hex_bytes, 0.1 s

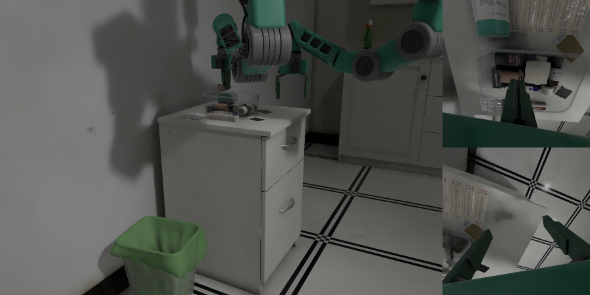R 280 252 1515, 0 100 0, 100 0 7, 104. L 15 226 1496, 0 100 1, 78 0 -63, 2. Base. Camera 962, -1 29 96, 100 2 0

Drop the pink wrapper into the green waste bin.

800800800800800800000802800792800800800F59800800800
